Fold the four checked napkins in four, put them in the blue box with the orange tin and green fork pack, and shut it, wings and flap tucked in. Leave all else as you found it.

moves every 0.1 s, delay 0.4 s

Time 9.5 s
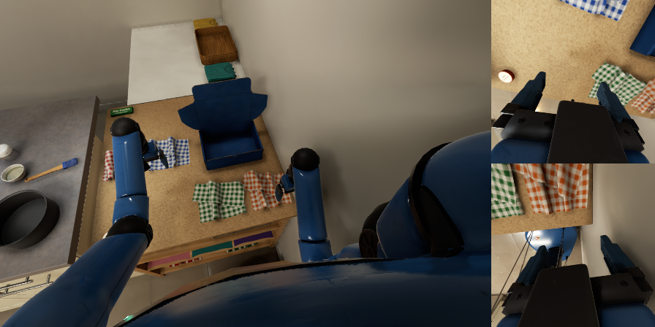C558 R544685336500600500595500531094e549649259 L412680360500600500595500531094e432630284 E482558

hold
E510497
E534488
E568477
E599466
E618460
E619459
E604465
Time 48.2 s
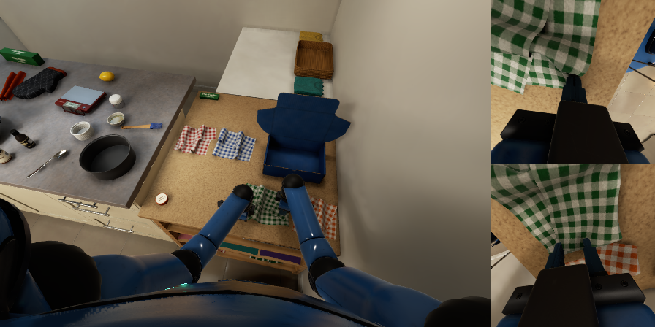C556 R544724345500600500537500593051e553645269 L499732338500600500479500402001e461647273 E507556

hold
hold
R500502500
R500503500
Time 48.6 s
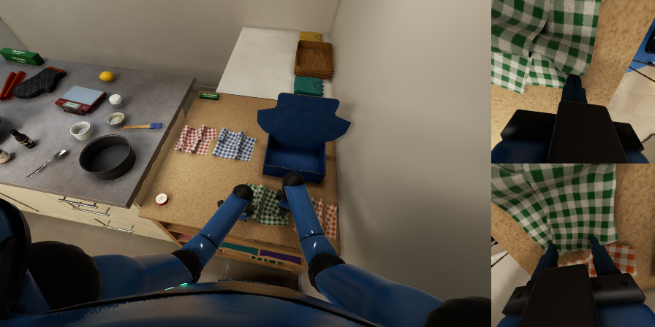C556 R545725346500600500537500593060e554645270 L499732338500600500479500402001e461647273 E507556

R499505501
R499508501
R500508501
R500508501500501501500
R500506501
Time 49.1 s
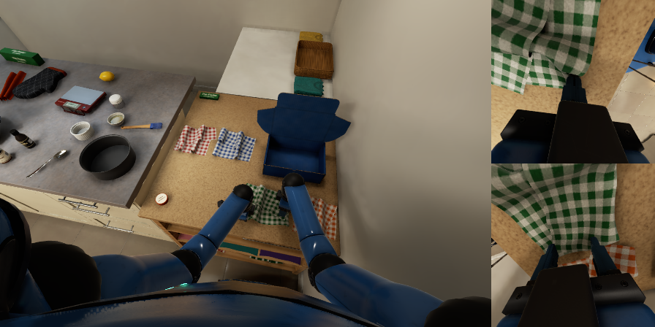C556 R545726346500600500537500593060e553645270 L499732338500600500479500402001e461647273 E507556

R500504500500500500500
hold
hold
hold
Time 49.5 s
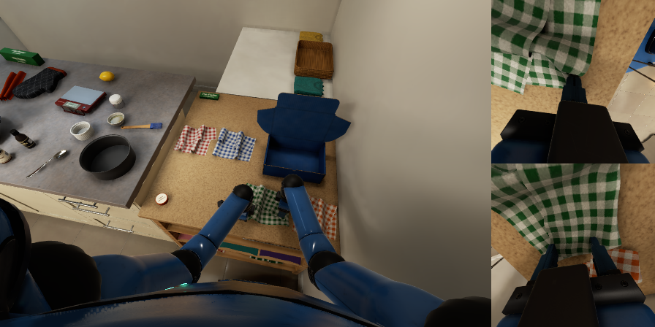C556 R545730346499600500538501593060e553644272 L499732338500600500479500402001e461647273 E507556

R500502500
R500503501
R500503501
R500503501
hold
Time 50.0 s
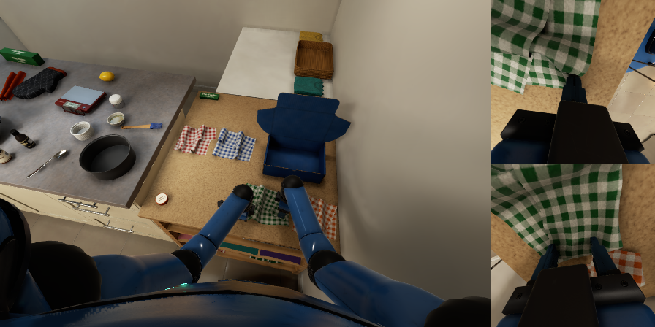C556 R545730346500600500538500593060e553644272 L499732338500600500479500402001e461647273 E507556

hold
R500502500
hold
hold
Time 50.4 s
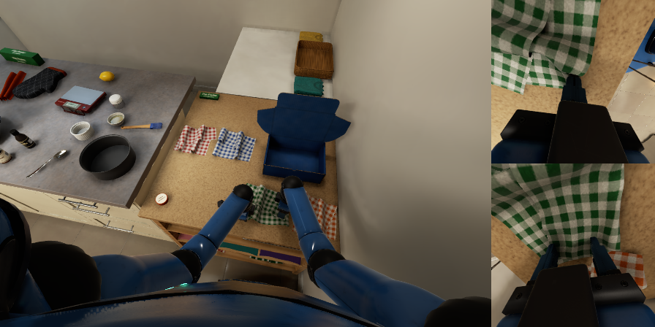C556 R545732346500600500538500593060e553644272 L499732338500600500479500402001e461647273 E507556

hold
R500502500500500500495
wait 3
R500503500
hold
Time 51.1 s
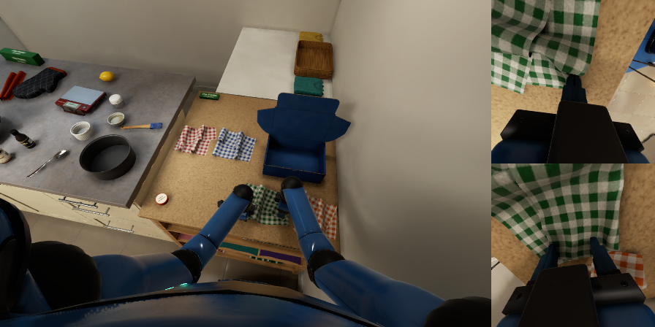C556 R545732346500600501538499593060e553644272 L499732338500600500479500402001e461647273 E507556

hold
R500502500
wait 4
R500503500
hold
hold
R500502500
hold
hold
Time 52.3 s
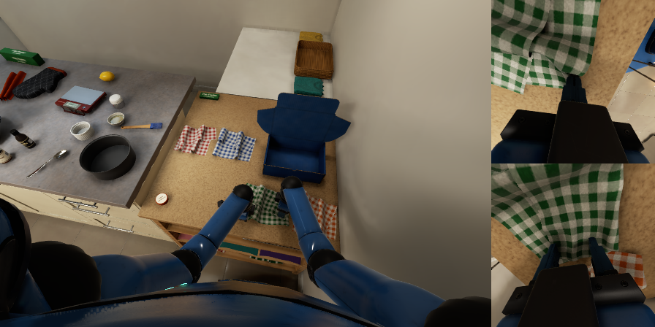C556 R545732346500600501538499593055e553644272 L500732338500600500479500402001e461647273 E507556

hold
hold
hold
R500503500
hold
hold
R500502500
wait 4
R500503499
hold
hold
R500502500
hold
R500503500
hold
hold
hold
R500502500
hold
hold
R500503499
hold
hold
hold
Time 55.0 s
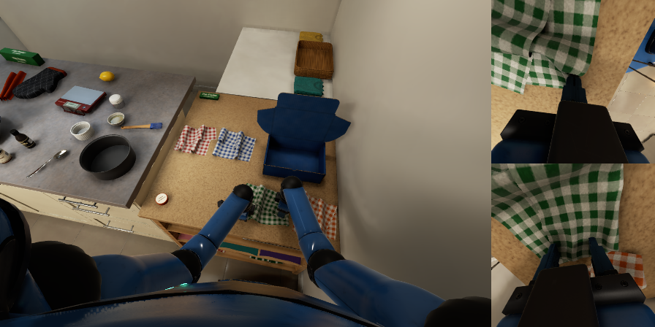C556 R545732346500600501538499593055e553644272 L500732338500600500479500402001e461647273 E507556

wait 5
R500502500499500501494
R500503500
hold
hold
R500503499
R500502499
R500502499499500500495
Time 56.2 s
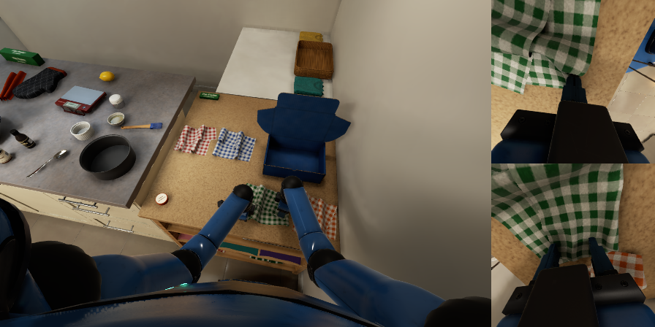C556 R545732346500600500538500593055e553644272 L499732338500600500479500402001e461647273 E507556

R500503499
hold
hold
R500502499
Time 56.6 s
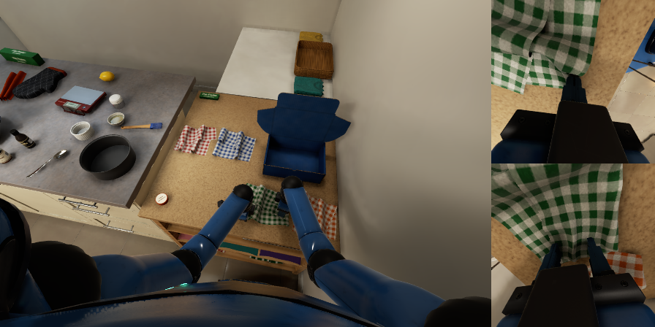C556 R545732346500600500538500593044e553644272 L499732338500600500479500402001e461647273 E507556

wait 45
R500502499500500501494
hold
R500502499499500500500
hold
hold
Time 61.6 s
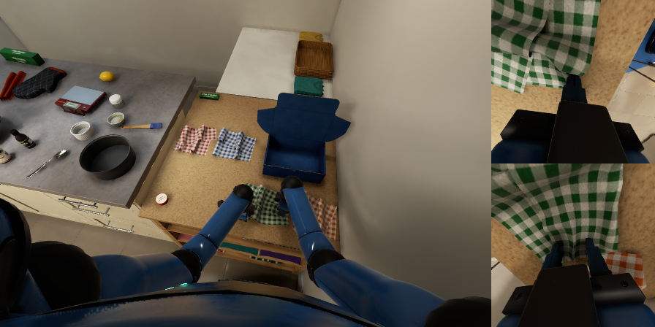C556 R545732346500600501538500593044e553644272 L499732338500600500479500402001e461647273 E507556

hold
R500503499500500500495
hold
hold
R500502500499500501500
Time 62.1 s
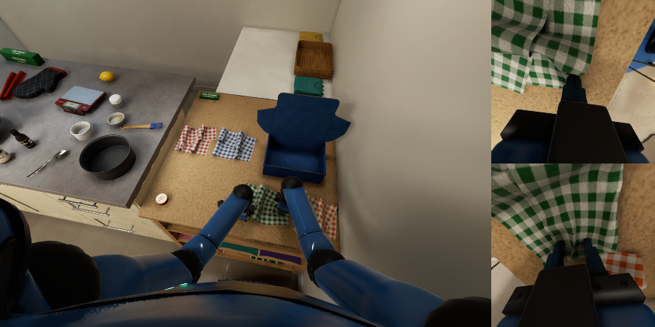C556 R545732346500600500538500593038e553644272 L500732338500600500479500402001e461647273 E507556

hold
R500503499
hold
hold
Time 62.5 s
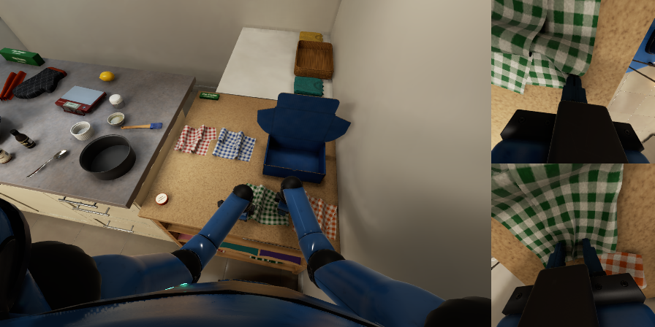C556 R545732346500600501538499593034e553644272 L500732338500600500479500402001e461647273 E507556

hold
hold
hold
R500502499
hold
hold
R500503499
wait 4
R500502499
hold
